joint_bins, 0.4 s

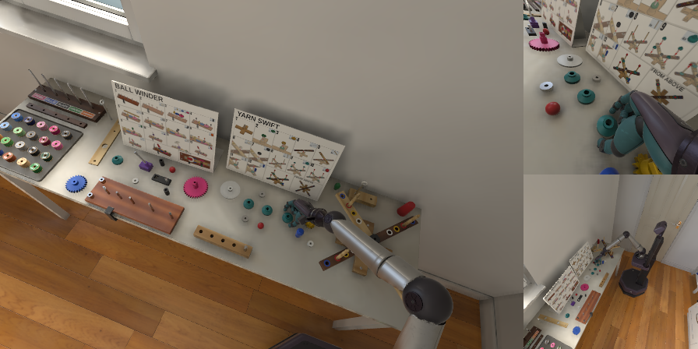R joints -9 52 27 80 18 17 -21, 586 377 14, -22 33 -92, 84 54 0, 36, tips 16 12 124, 16 81 125, 6 44 74, -10 40 66, -22 39 60. Torso joints 515. Base. Camera 120 439 1058, 50 9 -86, 33 -94 10

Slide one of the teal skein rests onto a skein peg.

128 128 128 128 128 128 128 40 127 132 128 127 122 128 128 128 128 128 128 128 128 128 128 128 128 128 128
